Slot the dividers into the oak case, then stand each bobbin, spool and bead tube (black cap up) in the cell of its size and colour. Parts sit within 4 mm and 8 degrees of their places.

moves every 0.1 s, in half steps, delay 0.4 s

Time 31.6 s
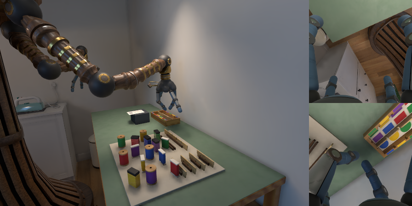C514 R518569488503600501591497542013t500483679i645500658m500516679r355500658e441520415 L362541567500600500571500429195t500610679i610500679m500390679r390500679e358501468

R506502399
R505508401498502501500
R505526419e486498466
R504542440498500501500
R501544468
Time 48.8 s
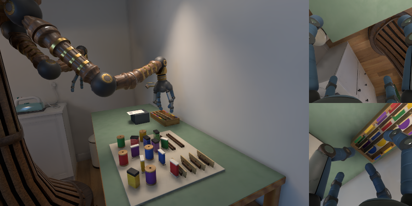C514 R515571504508600503590492542039t500471679i575500684m500529679r424500684e442521424 L363541567500600500571500429195t500610679i610500679m500390679r390500679e358501468

R527504397i484500497r505500498e494494454
R528504399499500503500i484500496r504500498e495492458
R528504399499502503500i484500495r505500498e497490459
R528502399i485500495r505500498e498488461
R528502399498500501500i485500494r504500498e499486462
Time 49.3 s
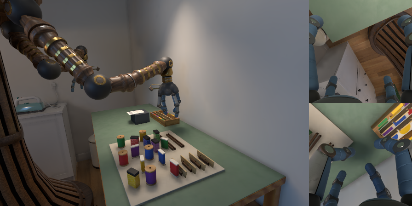C514 R523572479506600502590494542039t500471679i550500682m500529679r433500682e439521410 L363540567500600500571500429195t500610679i610500679m500390679r390500679e358501468

R528502399498500501500i485500493e502482466
R528504399i486500493e504480466
R529504398498502501500i486500492
R529502398i487500491
R526502400498500501500i487500491
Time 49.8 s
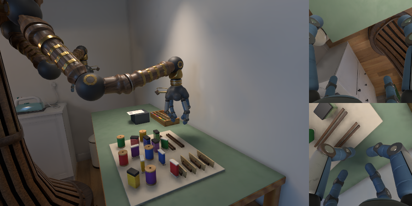C514 R530574454504600502591496542039t500471679i529500676m500529679r439500679e438518401 L363540567500600500571500429195t500610679i610500679m500390679r390500679e358501468

R525504398497500502500i488500490
R528504399i488500490
R526502404i489500490e521464477
R524500411498500501500i490500489e520462480
R517500430i490500489e520472490
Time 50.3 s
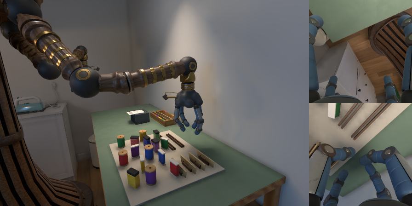C514 R539576426502600501591498542039t500471679i509500663m500529679r440500679e438513392 L363541567500600500571500429195t500610679i610500679m500390679r390500679e358501468

R510500456i491500488e514482496
R503498479i491500488
Ri492500488
Ri493500488
Ri493500487
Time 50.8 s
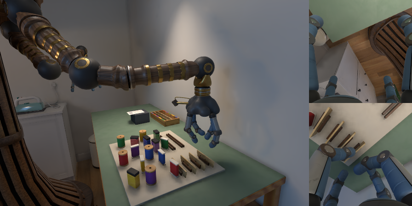C514 R547578400500600501591500542039t500471679i491500646m500529679r440500679e443504386 L363540567500600500571500429195t500610679i610500679m500390679r390500679e358501468

Ri493500493r510500500
Ri495500487r507500502
Ri496500488r507500502
Ri497500490r516500496
Ri499500494r516500496
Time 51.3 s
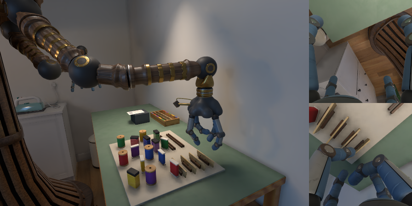C514 R547578398500600500591500541039t500471679i480500630m500529679r440500679e443504386 L362541567500600500571500429195t500610679i610500679m500390679r390500679e358501468

Rr516500495
Rr515500494
R497496499i500500499r515500494
Rr514500493
Rr514500493
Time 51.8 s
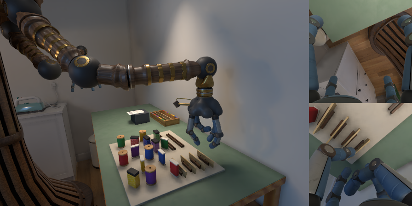C514 R547578398500600500591500541039t500471679i474500616m500529679r457500677e443504386 L363541567500600500571500429195t500610679i610500679m500390679r390500679e358501468

Rr513500492
Rr513500492
Rr512500491
Rr507500500
Rr509500495
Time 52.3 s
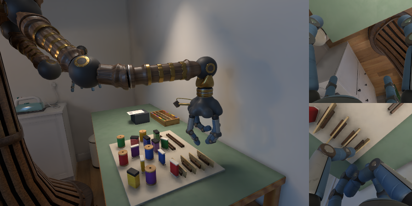C514 R547578398500600500591500541039t500471679i475500614m500529679r478500669e443504386 L363541567500600500571500429195t500610679i610500679m500390679r390500679e358501468

Rr511500490
Rr511500490
Rr510500489
Rr510500489
Rr509500489
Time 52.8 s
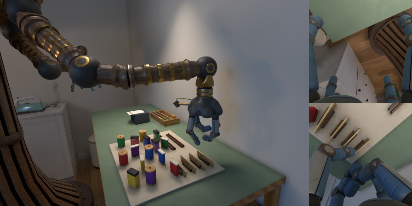C514 R547578398500600500591500541039t500471679i474500614m500529679r495500660e443504386 L363541567500600500571500429195t500610679i610500679m500390679r390500679e358501468

Rr509500488
Rt500501499r508500488
Rt500503497r508500488
Rt500504497r508500488
Rt500503497r507500488
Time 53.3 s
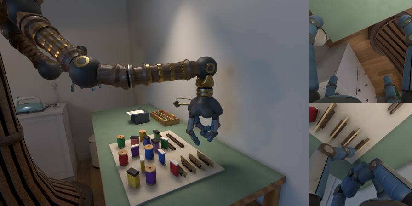C514 R547578398500600500591500541039t500471679i474500613m500529679r508500645e443504386 L362541567500600500571500429195t500610679i610500679m500390679r390500679e358501468

Rr507500488
Rt500511499m500493500r507500488
Rt500510500r507500488
Rt500509499m500493500
Rt500505496m500494499r507500488
Rt500501498
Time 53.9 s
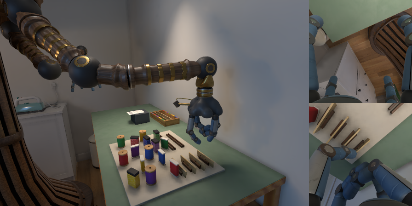C514 R547578398500600500591500541035t500475675i473500610m500529679r513500640e443504386 L362541567500600500571500429195t500610679i610500679m500390679r390500679e358501468

Rt500501498
Rt500501498m500499500
hold
Rt500502497
Rt500502497
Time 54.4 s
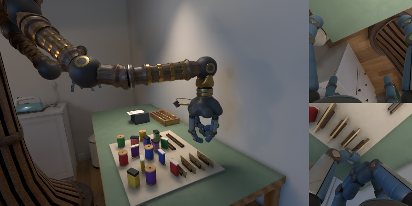C514 R547578398500600500591500541014t500486673i473500610m500520679r514500639e443504386 L362541567500600500571500429195t500610679i610500679m500390679r390500679e358501468

Rt500503497
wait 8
Rt500499501
hold
Rt500499501
Rt500499501
Rt500499501
Rt500499502
Rt500499502
Rt500499502
hold
Rt500502497r505500499
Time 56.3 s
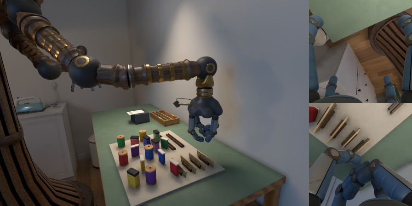C514 R547578398500600500591500541011t500489670i473500610m500520679r514500639e443504386 L363541567500600500571500429195t500610679i610500679m500390679r390500679e358501468

Rt500501498
Rt500501498r505500500
Rt500501498r503500501
Rr502500502
Rr502500502
Rr501500503
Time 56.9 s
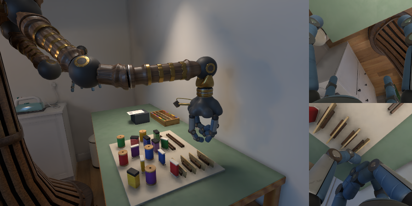C514 R547578398500600500591500541011t500489669i474500611m500520679r516500643e443504386 L362541567500600500571500429195t500610679i610500679m500390679r390500679e358501468

Rr501500503
Rr500500503
Rr500500504
Rr500500503
Rr500500502
hold
Rt500492501m500507500r499500502
hold
Rm500507500
hold
Rr501500500
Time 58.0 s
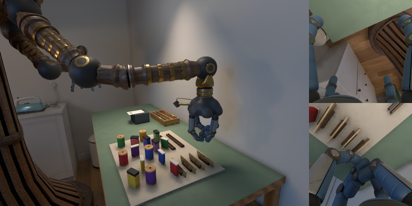C514 R547578398500600500591500541010t500490668i475500612m500520679r514500654e443504386 L362541567500600500571500429195t500610679i610500679m500390679r390500679e358501468

hold
Rt500500501
Rt500499501
Rt500499502
Rt500499502
Rt500500501
Rt500501497
Rt500500498
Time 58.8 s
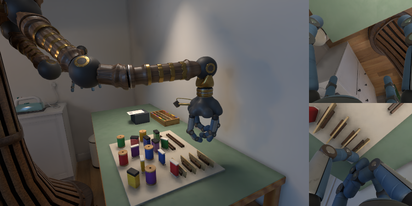C514 R547578398500600500591500541025t500482669i475500612m500527679r512500657e443504386 L362541567500600500571500429195t500610679i610500679m500390679r390500679e358501468

Rt500500498
Rt500501498
R498500501
Rt500502497
R496500500
R496500500
R497502499
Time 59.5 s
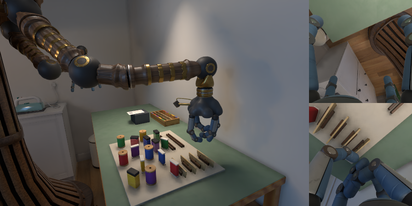C514 R547578398500600500591500541025t500483667i475500612m500527679r512500657e443504386 L362540567500600500571500429195t500610679i610500679m500390679r390500679e358501468

R497502499
hold
R496500500
R497500499
R497502499t500500501
